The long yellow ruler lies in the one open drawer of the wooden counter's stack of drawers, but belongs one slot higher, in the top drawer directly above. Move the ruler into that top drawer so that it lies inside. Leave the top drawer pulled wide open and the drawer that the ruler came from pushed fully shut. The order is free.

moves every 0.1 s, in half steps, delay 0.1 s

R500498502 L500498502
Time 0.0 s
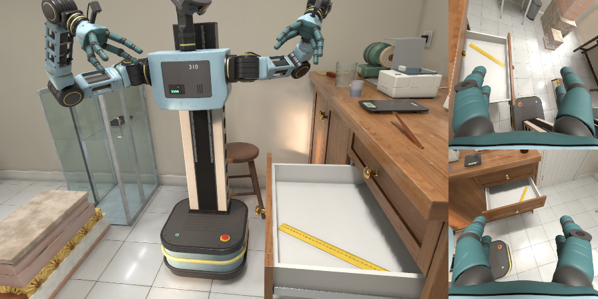C523 R429512447574560469458505410112t519434631i519566631m481566631r481434631e358540499 L559514477455563437411464527112t519566631i519434631m481434631r481566631e581536564

hold
hold
R497500504
hold
L497500504
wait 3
R500500502t500501500i500499500m500499500r500501500 L500500502t500499500i500501500m500501500r500499500
R504504501t500512500i500488500m500488500r500512500 L499506494500498500500t500488500i500512500m500512500r500488500e505510491
R506508499 L500516482502494498500t500488500i500512500m500512500r500488500e511514481
R508510499t500511499i500489499m500489499r500511499 L501536460504490499500t500489500i500511500m500511500r500489500e511510479
R508512499t500511499i500490499m500490499r500510499 L503556436508484497500t500489500i500511500m500511500r500489500e511498481
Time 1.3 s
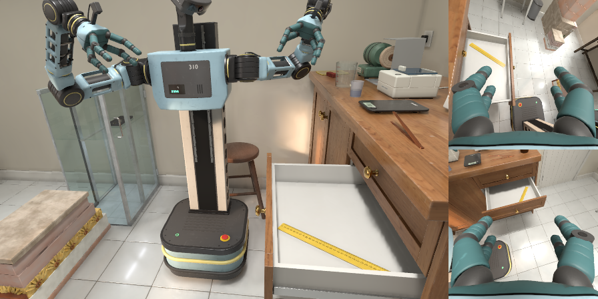C523 R430512447574560469458505410097t519444632i519557632m481557632r481443632e358540499 L559515476456563436411463526098t519556631i519443632m481443632r481557632e582537563

R508510499t500512500i500489500m500489500r500511500 L502578411510478497500t500489497i500511499m500511499r500489499
R508510499t500513500i500488500m500488500r500512500 L502594395513474496500t500489491i500511494m500511494r500489494
R508508499t500513500i500488500m500488500r500512500 L503604385513470496500t500485484i500512488m500512488r500488488
R506508501t500512500i500488500m500488500r500512500 L504608383515468494500t500485484i500516483m500516483r500484483
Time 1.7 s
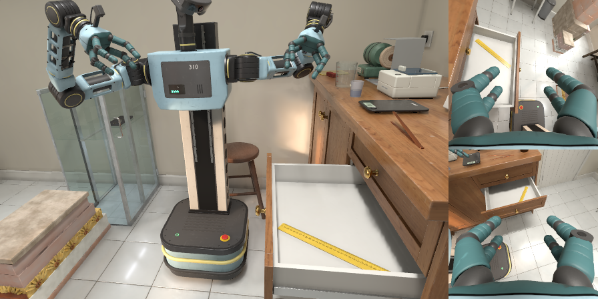C523 R431515446574560469458505410067t519460631i519543631m481543631r481457631e359541499 L560528461464568436408463513067t519540625i519457628m481457628r481543628e584535559

R506508501t500512500i500488500m500488500r500512500 L502612383515468494500i500514485m500514485r500486485
R504508501t500512500i500488500m500488500r500512500 L500614383517468494500i500504494m500504494r500496494
R504506501t500512500i500488500m500488500r500512500 L497618385519466496500t500499498i500503495m500503495r500497495
R504506501t500505500i500488500m500488500r500512500 L495622388521464497500t500498499i500503499m500503499r500497499
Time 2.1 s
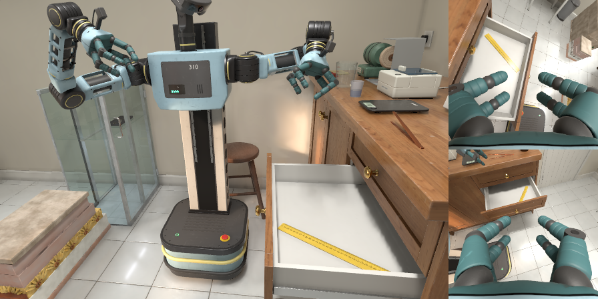C523 R432516446574560469458505410037t519476631i519529631m481529631r481471631e359542499 L561545442477575438406466493041t519527612i519471614m481471614r481529614e588527550

R504504501t500505500i500495500m500495500r500505500 L490626394523464497500t500495498i500510496m500510496r500490496
R502504500i500494500m500494500r500506500 L487630399525462495500t500498499i500503499m500503499r500497499
Rt500504499i500495498m500495498r500505498 L483634405529462496500t500496498i500506497m500506497r500494497
R502502502t500509497i500485495m500485495r500515495 L478638410533460498500t500503501i500496500m500496500r500504500
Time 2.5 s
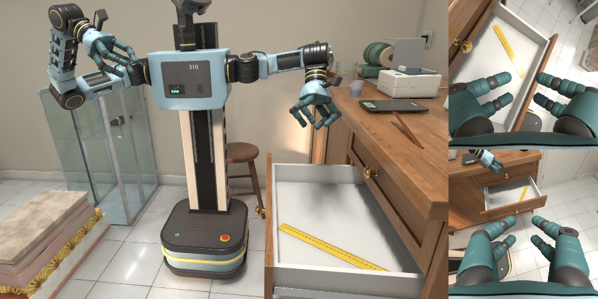C523 R433517445574560469458505410022t519482631i519520631m481520631r481480631e359542499 L560566425489583446409469471031t519524610i519477611m481477611r481523611e591525530

R502502502t500503499i500495499m500495499r500505499 L473642418536458499500i500496500m500496500
R502502502t500506498i500491497m500491497r500509497 L470646425540458499500
R500502502t500495502i500506503m500506503r500494503 L470646435540460499500
L471646444540462501500
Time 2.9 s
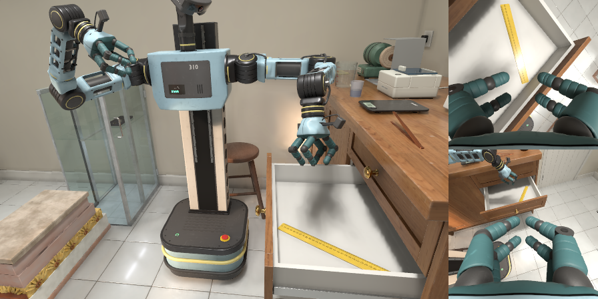C523 R434517445574560469458505410006t519488629i519510628m481510628r481490628e359542499 L557588412499593463418478447037t519527611i519474611m481474611r481527611e588534506

L476642456536468501500e430560392
R499500504i500503501m500503501r500497501 L480636467532476502500
L485626476528484502500
L490618485526490501500
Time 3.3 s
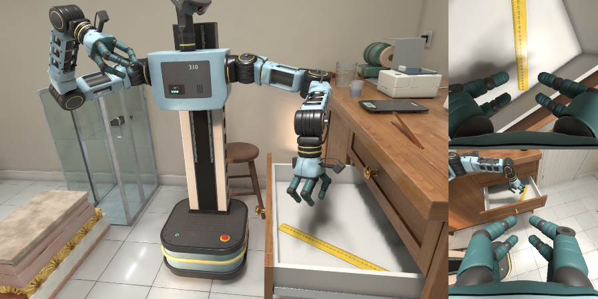C523 R433517445574560469458505410018t519483631i519517631m481517631r481483631e359543499 L553608406502598481428488432037t519527611i519473611m481473611r481527611e578544488

R500500502 L493610491522494503500
L496602497520496503500
L500582500514498502500
L500562502510498501500
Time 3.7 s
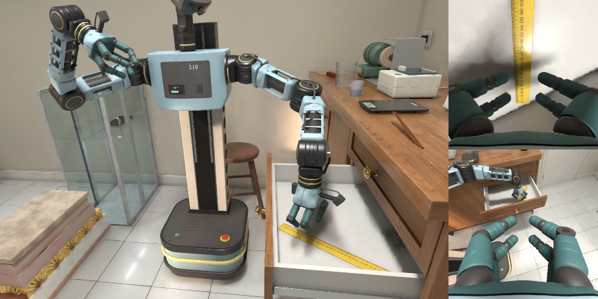C523 R434518445574560469458505410019t519483631i519517631m481517631r481483631e359543499 L552628403501600496431498427037t519527611i519473611m481473611r481527611e568552479

L500536502506500501500
hold
hold
hold
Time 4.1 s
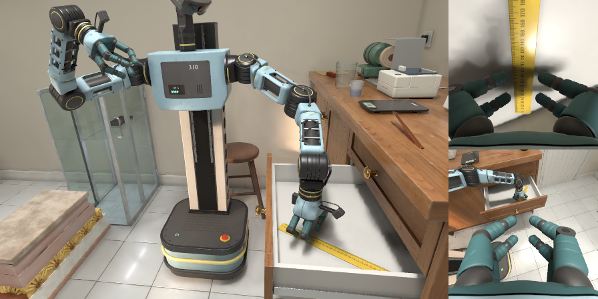C523 R434518445574560469458505410019t519483631i519517631m481517631r481483631e359543499 L552635403500600500431500427037t519527611i519473611m481473611r481527611e562555476

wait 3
R497498504 L499498504
L499496504
R497498506
hold
hold
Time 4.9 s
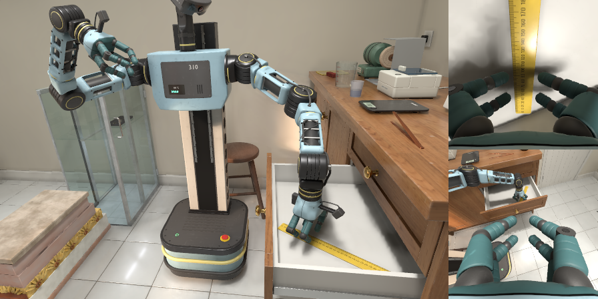C523 R433518445574560469458505410019t519483631i519517631m481517631r481483631e359543499 L552635404500600500431500427037t519527611i519473611m481473611r481527611e562556476

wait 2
L497502504
L497506504
L496510503
L496510501
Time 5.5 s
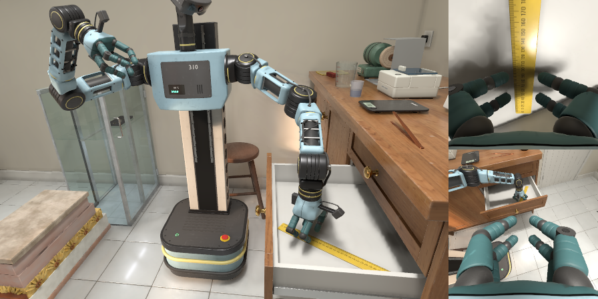C523 R433518445574560469458505410019t519483631i519517631m481517631r481483631e359543499 L552635404500600500431500427037t519527611i519473611m481473611r481527611e562556476

L498512502
L498512502
L500512502
L500512502
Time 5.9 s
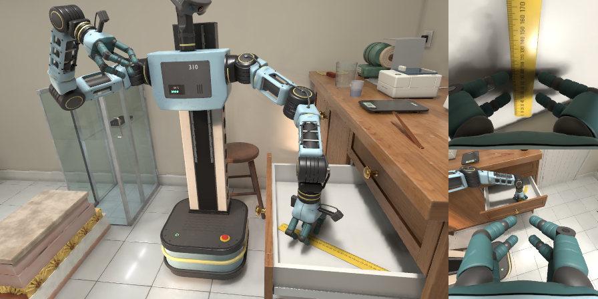C523 R433518445574560469458505410019t519483631i519517631m481517631r481483631e359543499 L552637404500600500431500427037t519527611i519473611m481473611r481527611e561557476

L500514502
L500498502
hold
hold
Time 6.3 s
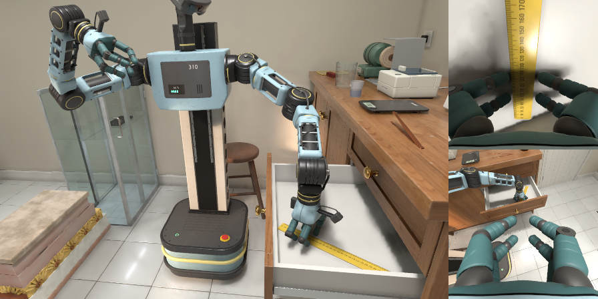C523 R433517446574560469458505409019t519483631i519517631m481517631r481483631e359543499 L552638404500600500431500427037t519527611i519473611m481473611r481527611e560557475

hold
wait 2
L499502504t500500499i500501499m500501499r500499499
L499506504t500497499i500505498m500505498r500495498
Lt500493497i500511495m500511495r500489495
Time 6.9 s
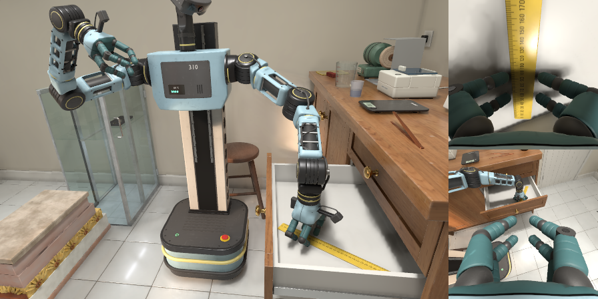C523 R433518445574560469458505410019t519483631i519517631m481517631r481483631e359543499 L552638404500600500431500427037t519527611i519473611m481473611r481527611e561557476

L500504502t500489494i500515491m500515491r500485491
Lt500488493i500515490m500515490r500485490
Li500513492m500513492r500487492
hold
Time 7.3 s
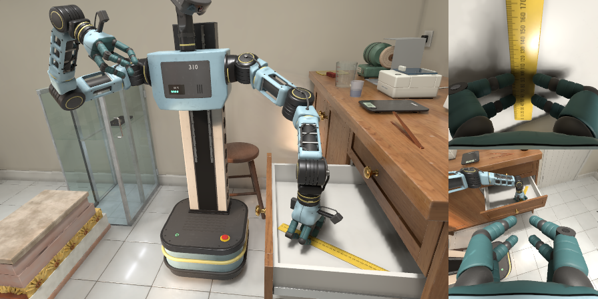C523 R433517445574560469458505410019t519483631i519517631m481517631r481483631e359543499 L552639404500600500431500427022t519520607i519481607m481481607r481520607e560557476

L500500502
L500492502
L500484502
L500476502
L500470502
L498466502
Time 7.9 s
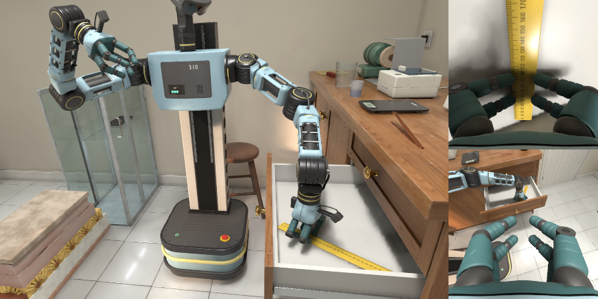C523 R433518445574560469458505410019t519483631i519517631m481517631r481483631e359543499 L552637404500600500431500427022t519520607i519481608m481481608r481520608e561557476

L498464502
L498472502
L500482502
hold
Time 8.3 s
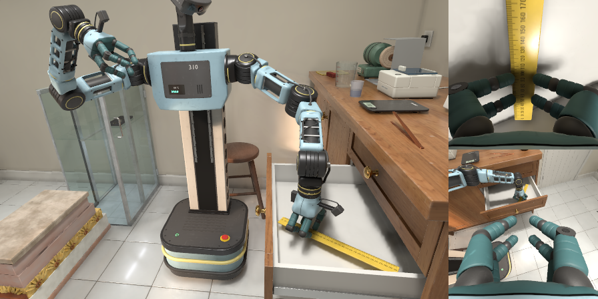C523 R433518445574560469458505409019t519483631i519517631m481517631r481483631e359543499 L552632404500600500431500427022t519520607i519481608m481481608r481520608e563555477

hold
hold
L503496506500506500500
L509494509500514500500
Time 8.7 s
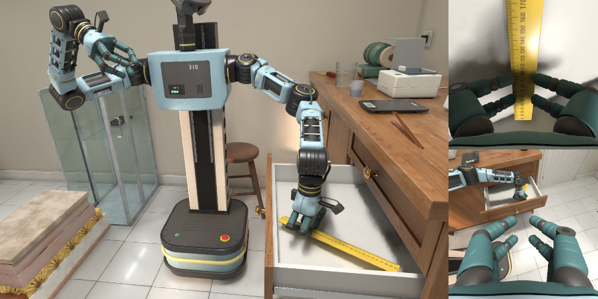C523 R433518445574560469458505410019t519483631i519517631m481517631r481483631e359543499 L552631404500600500431500427022t519520607i519481608m481481608r481520608e564555477

L518490519500530500500
L525484526500544500500
L535478537500560500500
L541474542500572500500
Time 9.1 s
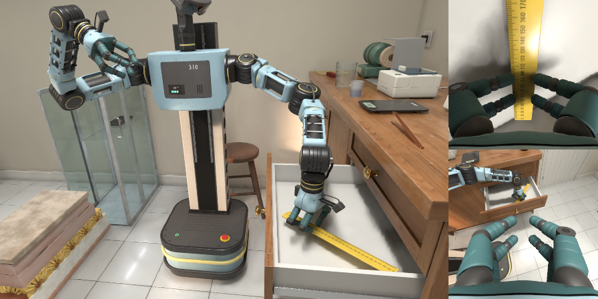C523 R433518445574560469458505409019t519483631i519517631m481517631r481483631e359543499 L554630406500600500420500440022t519520607i519481608m481481608r481520608e566554479

L546470547500578500500
L546468547500576500500
L540468544500566500500
L531470539500552500500
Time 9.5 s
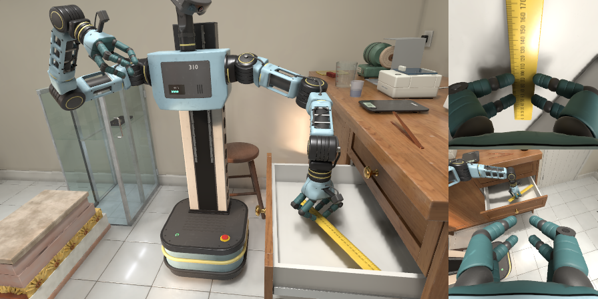C523 R433517445574560469458505409019t519483631i519517631m481517631r481483631e359543499 L562626413500600500403500477022t519520607i519481608m481481608r481520608e574550485

Re480472515 L521478525500534500500
Re459444537 Le509486507
Re447424551 L503494506
Re450416558 Le499494496
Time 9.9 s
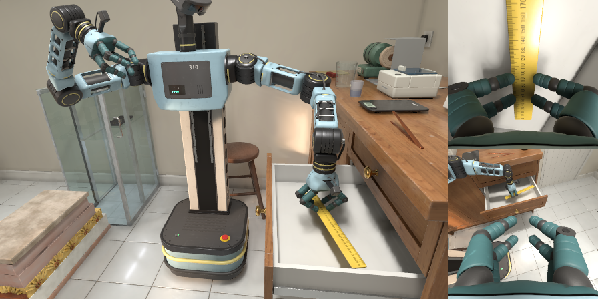C523 R434518445574560469458505409019t519483631i519517631m481517631r481483631e356540501 L565623417500600500400500496022t519520607i519481608m481481608r481520608e579548490

Re460412557
Re468416556
Re479420550
Re485424548
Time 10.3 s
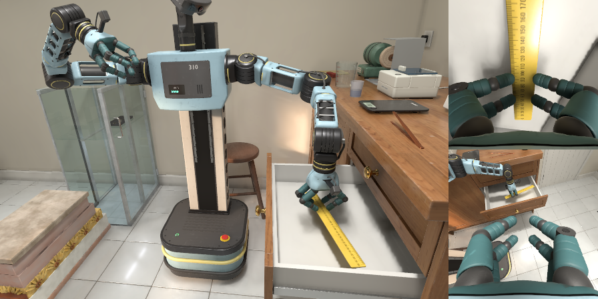C523 R434518445574560469458505409019t519483631i519517631m481517631r481483631e349526510 L565623417500600500400500496022t519520607i519481608m481481608r481520608e579547490

Re494426542
Re498428542
Re505428539
Re509430538
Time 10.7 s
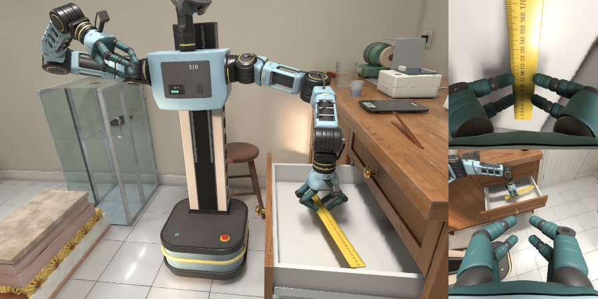C523 R434518445574560469458505409019t519483631i519517631m481517631r481483631e348514517 L565623417500600500400500496022t519520607i519481608m481481608r481520608e579547490

R498500502e513430536 Lt500492496i500513491
R502506500501504496500e512448528 L501490508500506500500
R510518497503508490500 L504480515498514502500
R528542490509516479500 L497460520494524503500
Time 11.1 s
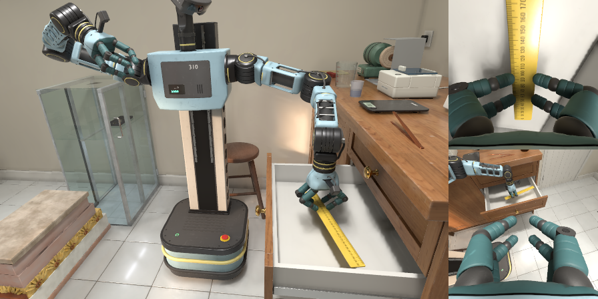C523 R434518445574559469457506410019t519483631i519517631m481517631r481483631e349503523 L565622418500600500400500498022t519520608i519481608m481481608r481520608e579546490

R547566484512524467500 L487444522489534505500
R566592477518532456500 L477442519489534505500
R580610473522538444500 L472448516489530505500
R591622470524544439500 L460452513487530506500
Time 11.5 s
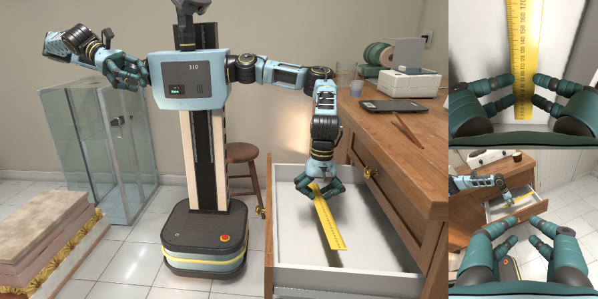C523 R442528442579548462448520417019t519483631i519517631m481517631r481483631e349505522 L563614420498600495401498514022t519520608i519481608m481481608r481520608e583543495

R595628470525546435500 L442452512483536510500
R597630471525548433500e539566402 L411448516476548513500
R597632471525548433500e553602388 L384446521472558516500
R597634471525548433500 L360448523467566518500
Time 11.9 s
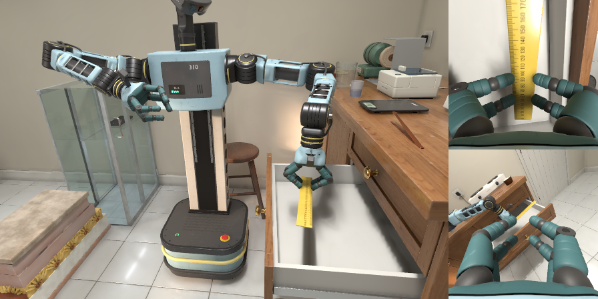C523 R457548436581526448443550435019t519483631i519517631m481517631r481483631e352511511 L553607422491599486406496535022t519520608i519481608m481481608r481520608e585540500

R597634471525548433500 L347452526465570519500
R599630469525548435500 L353460525467566518500
R601622467525546437500 L366466524470560516500
R596598459519538446500 L392474520476546513500
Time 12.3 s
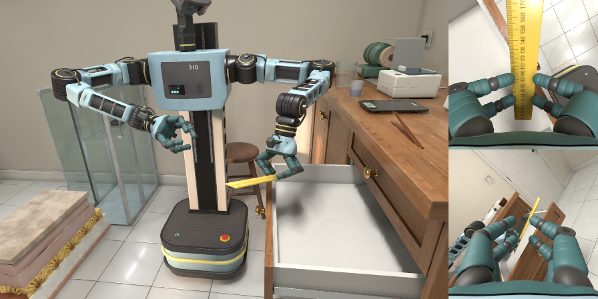C523 R472568429571507430452577458019t519483631i519517631m481517631r481483631e364534494 L530600425475594475426498567022t519520608i519481608m481481608r481520608e587538502

R588570447516528460500e620606466 L421482514482534512500
R575540439509518475500 L452488510
R563518436 L475494505495510505500
R550506444
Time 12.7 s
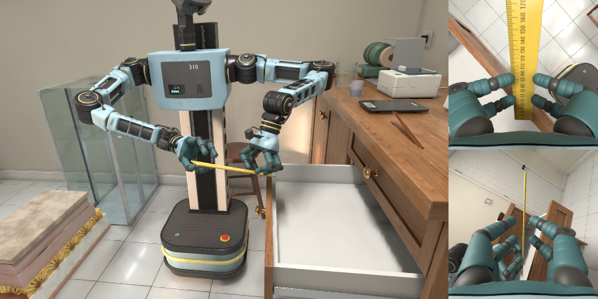C523 R486579420561499421464588471019t519483631i519517631m481517631r481483631e382553486 L518597427465589472439502579022t519520608i519481608m481481608r481520608e586538501

R538500455
R524498471
hold
hold
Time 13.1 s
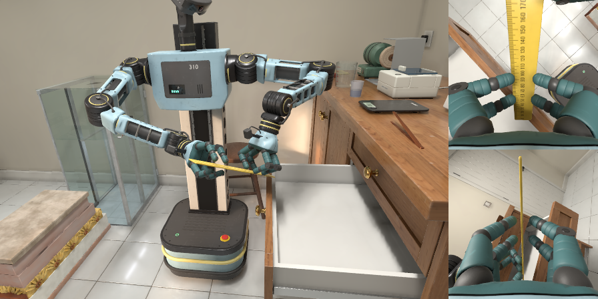C523 R492580413560499420465589472019t519483631i519517631m481517631r481483631e391555484 L517597427464589472440501580022t519520608i519481608m481481608r481520608e586539501

hold
hold
Rt500505500i500494500m500494500r500506500
hold
Rt500505500i500494500m500494500r500506500 Lm500513490r500487492
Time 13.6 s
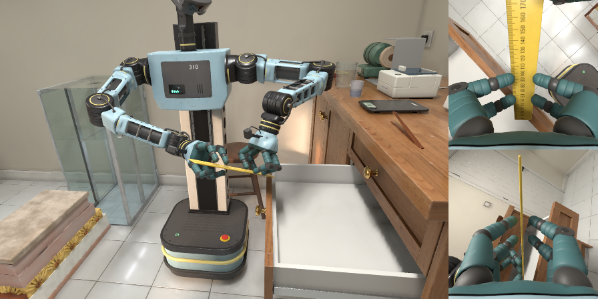C523 R492580412560499420464589472014t519485631i519515631m481515631r481485631e392555484 L517597427464589472440501580022t519520608i519481608m481481608r481520608e586539501

Rt500505500i500494500m500494500r500506500
Rt500505500i500494500m500494500r500506500
Rt500505500i500494500m500494500r500506500
Rt500505500r500501500
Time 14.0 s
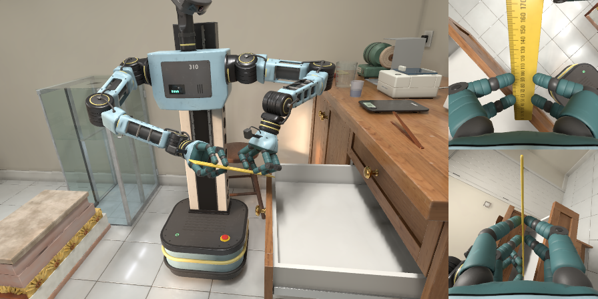C523 R492580412560499420465589472001t519491631i519508632m481508632r481491632e392555484 L517597427464589472440501580022t519520608i519481608m481481607r481520608e586539501

Rt500505498i500492496m500492496r500509496
Rt500510494i500483490m500483490r500518490
Rt500515491i500476485m500476485r500525485
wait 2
Lt500495498i500508495m500508495r500492496
Lt500499499i500501499m500501499r500499499
Lt500502500i500498500m500498500r500502500
